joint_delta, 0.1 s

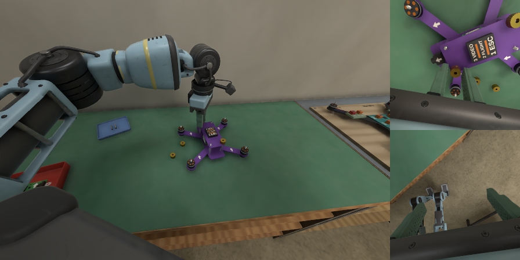R joints 26 121 29 123 127 -90 42, 366 -339 206, 0 0 -100, 0 -100 0, 110. L joints 134 25 -96 82 -79 90 146, 579 127 77, -1 0 -100, -100 1 1, 25. Torso joints 335. Base. Head 19 44. Camera 215 27 389, 68 24 -69, 33 -95 0

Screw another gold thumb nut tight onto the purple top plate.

R499500500501500501501500 L505501490501506492668500 B500500500
